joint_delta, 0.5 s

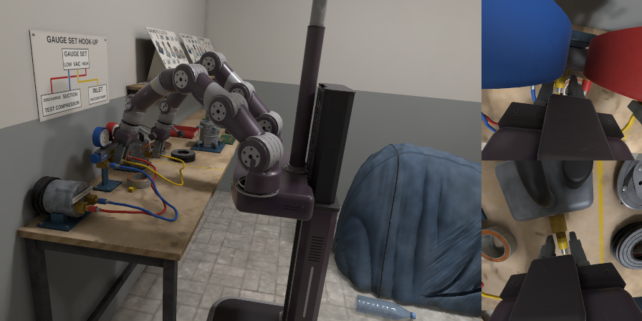R joints 11 47 -9 104 6 25 -16, 541 -273 876, 23 0 -97, -1 -100 0, 31. L joints -25 50 2 71 -11 42 32, 595 -34 920, 31 0 -95, -1 -100 0, 31. Torso joints 653. Base. Camera 27 1092 1347, 9 -94 -32, -99 -13 8

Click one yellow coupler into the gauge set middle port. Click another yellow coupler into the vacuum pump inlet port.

R503459496525499522499529 L494462498525502518501529 B500500500
